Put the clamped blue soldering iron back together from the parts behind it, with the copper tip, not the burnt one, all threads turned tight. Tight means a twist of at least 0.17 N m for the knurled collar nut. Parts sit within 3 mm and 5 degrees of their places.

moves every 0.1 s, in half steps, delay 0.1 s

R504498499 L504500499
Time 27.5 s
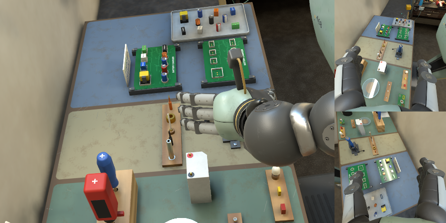C546 R474639526471567431404483524126t500425645i523574647m500574647r477574647e568613582 L511635380480556580598505521126t500576645i523426647m500426647r477426647e589629293

Li500498499r500498499
L502498500i500490495r500490495
Li500486493r500486493
Li500480489r500480489
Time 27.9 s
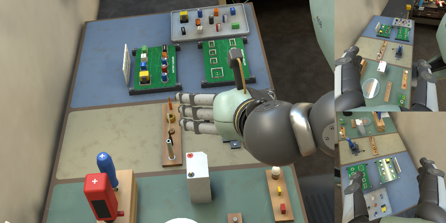C546 R474639526471567431404483524126t500425645i523574647m500574647r477574647e568613582 L511635380480556580598505521126t500576645i523421644m500426647r477421644e589629293

Li500485491r500485491
Li500487491r500487491
Li500491493r500491493
hold
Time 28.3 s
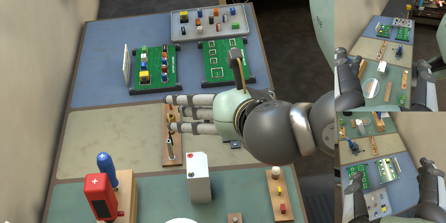C546 R474639526471567431404483524126t500425645i523574647m500574647r477574647e568613582 L511635380480556580598505521126t500576645i523402633m500426647r477402633e589629293

hold
hold
Le491510498
hold
Le484516499
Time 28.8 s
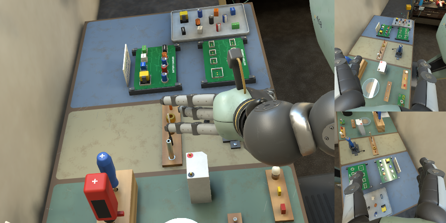C546 R474639526471567431404483524126t500425645i523574647m500574647r477574647e568613582 L511635380480556580598505521126t500576645i523398630m500426647r477398630e588630293

Le476526502
R502500500 L504500499e474528503
L499502504501502506500t500496500m500504500e478530504
L490504514504506511500t500493500m500508500
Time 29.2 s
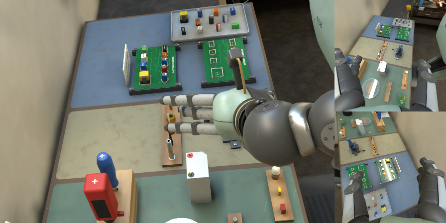C546 R474639526471567431404483524126t500425645i523574647m500574647r477574647e568613582 L510635380480556580598505521126t500576645i523398630m500426647r477398630e584635293

L483508530506512521500t500490500m500510500
L473510542507516529500t500489500m500510500e478520504
L467514551506520533500t500491500m500510500
L463516556505522538500t500492500m500510500
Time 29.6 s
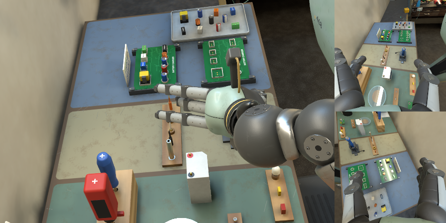C546 R474639526471567431404483524126t500425645i523574647m500574647r477574647e568613582 L506636386479550584597519513111t500566645i523398630m500437647r477398630e579640294

L464518559503524538500t500494500m500511500
L467520561501526538500t500494499m500511500
L468522561499526537500t500494499m500511498
L470524558494526536500t500493499m500511493
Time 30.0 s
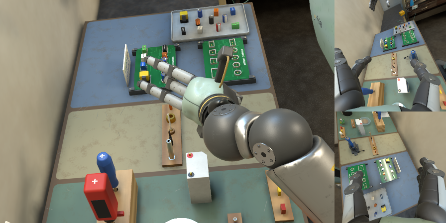C546 R474639526471567432404483524126t500425645i523574647m500574647r477574647e568613582 L498640399482542589589546496090t500557646i523398630m500450647r477398630e565649298

L474526558492526536500t500492500m500511489
L476526555490526536500t500491499m500511486
L477528553488528535500t500491496m500510490
L479528551486528535500t500491493m500510495
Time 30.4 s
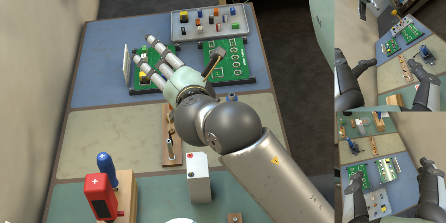C546 R474639526471567431404483524126t500425645i523574647m500574647r477574647e568613582 L492646412489543590571566476067t500550645i523398630m500465636r477398630e549653306

L482530548486526533500t500491490m500510498
L486530545484526533500t500490487m500506499
L488530543484528533500t500490490m500506500e449480534
L487532539481528532500t500491494m500504500e454466529
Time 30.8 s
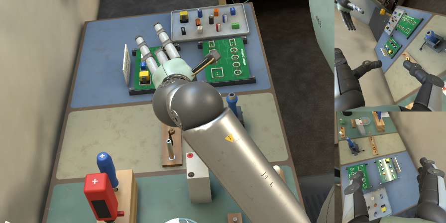C546 R474639526471567431404483524126t500425645i523574647m500574647r477574647e568613582 L488653423496551586545578456043t500537635i523398630m500476631r477398630e536652314

L488534535481526530500t500493498e458464528
L492534532481526530500t500494500e460458528
L493536530480526532500t500494501e464458527
L493536526480526532500t500497500m500502499
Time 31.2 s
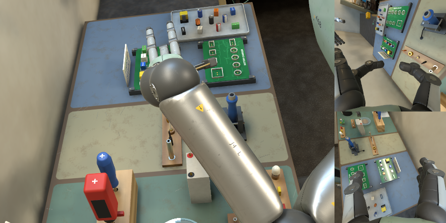C546 R474639527471567431404483524126t500425645i523574647m500574647r477574647e568613582 L485661431501562578516577439030t500528628i523398630m500480631r477398630e527645321

L494536523479526530500t500495498i500502501m500507497r500502501e467468532
L493536520477524529500t500498500i500500499m500500501r500500499e469460532
L495536517477524529500t500499500m500502500e471458532
L497538515477526529500t500499501i500496496m500496502r500496496e475452529
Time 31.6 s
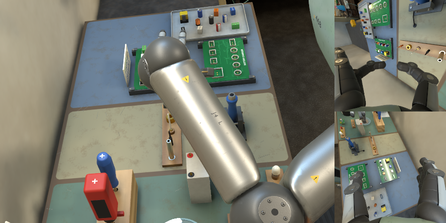C546 R474639527471567431404483524126t500425645i523574647m500574647r477574647e568613582 L483670437500574567485566427022t500523628i523401632m500484629r477401632e520637327

L496538511474526527500i500496496r500496496e474454533
L495536507474524527500m500498500
L497536507474524527500m500499500e479464539
L497538505473526527500e481452538
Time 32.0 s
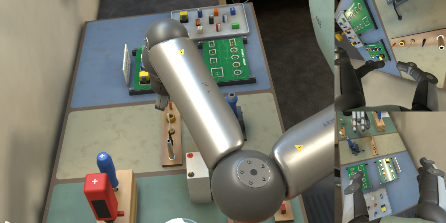C546 R474639527471567431404483524126t500425645i523574647m500574647r477574647e568613582 L481679439495585553458546422024t500522629i523402633m500480631r477402633e514628334

L496534501472524525500i500496496r500496496
L496534499472524525500
L495532497474522523500e485464541
L497526496477520520500e489460541
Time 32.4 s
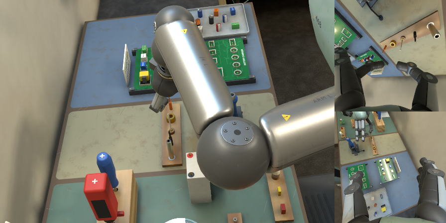C546 R474639527471567431404483524126t500425645i523574647m500574647r477574647e568613582 L480687440487592536437520425024t500522629i523402633m500480631r477402633e510620343

L499518496483514515500i500494494r500496496e492474532
L501512496487508508500
L501506496493504505500i500496496
L501504496496504503500i500496496
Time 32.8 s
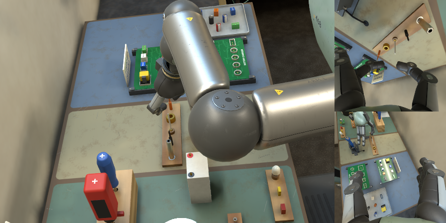C546 R474639527471567431404483524126t500425645i523574647m500574647r477574647e568613582 L479692439479595525427502432024t500522629i523401633m500480631r477402633e509614349

Lr500496496
Li500496496
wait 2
L502498500r500496496
Li500496496
L504498497
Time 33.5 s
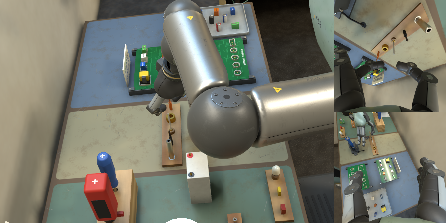C546 R474639527471567431404483524126t500425645i523574647m500574647r477574647e568613582 L478693439479595524426500433024t500522629i523402633m500480631r477403634e508614350

L504496497
Lr500496497
Li500496496
hold
Li500495496r500496496
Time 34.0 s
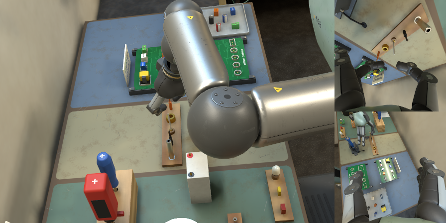C546 R474639527471567431404483524126t500425645i523574647m500574647r477574647e568613582 L479692438479595524426500433024t500522629i523402633m500480631r477401632e509614350

L499508496t500496500m500503500
L494524491t500498499i500496496m500503499r500498498
L494542489t500499500i500497497m500501500r500497497
L497554492i500498498m500501500
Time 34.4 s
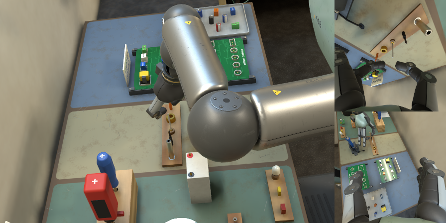C546 R474639527471567431404483524126t500425645i523574647m500574647r477574647e568613582 L478696438479595524426500433020t500520629i523400631m500482630r477401633e508615350

L499552496t500498499i500499499m500505498r500498498
L502538498500500502500t500499500i500497497m500501500r500496496
L502522498t500499499i500497497m500502499r500496496
Lt500496499i500498498m500504499r500497498
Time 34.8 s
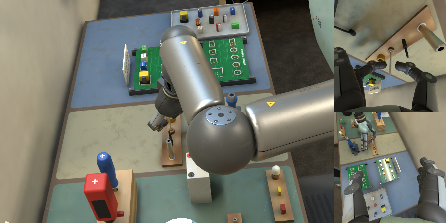C546 R474639527471567431404483524126t500425645i523574647m500574647r477574647e568613582 L477706437479595524426500433017t500519629i523401633m500485630r477402633e508622349

Lt500499500i500497498m500499501
Li500496496m500500501r500496496
L502498500t500497501m500503502r500497497
Lt500496501m500504501
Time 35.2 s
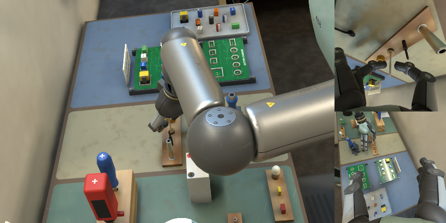C546 R474639527471567431404483524126t500425645i523574647m500574647r477574647e568613582 L477707437478595524426500433015t500518628i523400631m500485630r477400631e507623349

Lt500495500m500505500
Lt500495500m500506500
Lt500496500m500505500
Lt500496500m500505500
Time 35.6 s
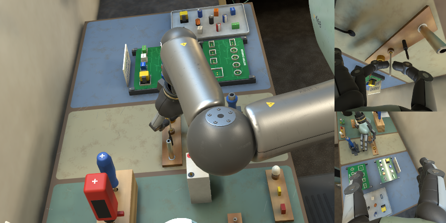C546 R474639527471567431404483524126t500425645i523574647m500574647r477574647e568613582 L477707437478595524426500433004t500513629i523398629m500491631r477398629e507623349

Lt500498500m500501500
Lt500499498i500501501m500504497r500501501
Lt500497497i500504503m500508495r500505504
Lt500495496i500506505m500511493r500506505
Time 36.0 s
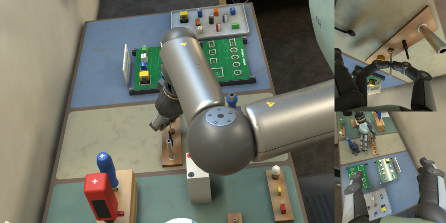C546 R474639527471567431404483524126t500425645i523574647m500574647r477574647e568613582 L477707437478595524426500433000t500511629i523398629m500493631r477398630e507623349

Li500506505m500509494r500506505
Lt500494497i500506505m500510495r500506505
Li500506505r500507505
Li500507504r500507505
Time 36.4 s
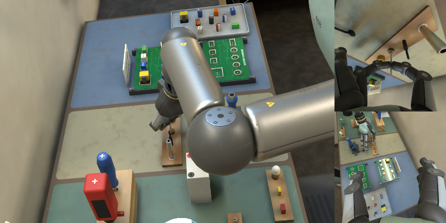C546 R474639527471567431404483524126t500425645i523574647m500574647r477574647e568613582 L477707437478595524426500433000t500511628i523405635m500494630r477405636e507623349

Li500507504m500510494r500507504
Li500507504r500507504
L501500496i500507504r500507504
Lr500507504
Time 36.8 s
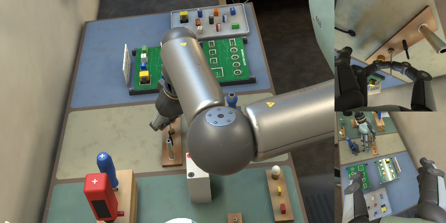C546 R474639527471567431404483524126t500425645i523574647m500574647r477574647e568613582 L477707437478595524426500433000t500511628i523413640m500494631r477414641e507623349

Li500506503r500506503
Li500505503
hold
Li500503502r500502501
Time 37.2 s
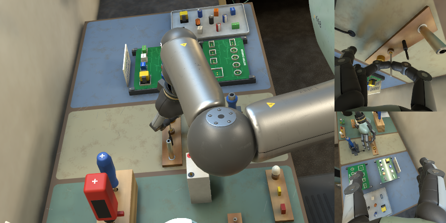C546 R474639527471567431404483524126t500425645i523574647m500574647r477574647e568613582 L477707437478595524426500433000t500511628i523420644m500494631r477420644e508623349

L502488498
L502470498500502500500
L506450497498512500500
L512434498498524498500e508456497
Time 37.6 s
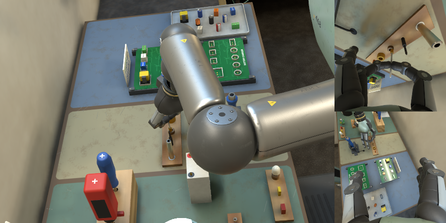C546 R474639527471567431404483524126t500425645i523574647m500574647r477574647e568613582 L477703437479595524425500434000t500511629i523422645m500495631r477422645e508621349

L520426500498532498500e511448494
L531422500498536498500
L545428500498538498500
L557436500498538500500e520446488
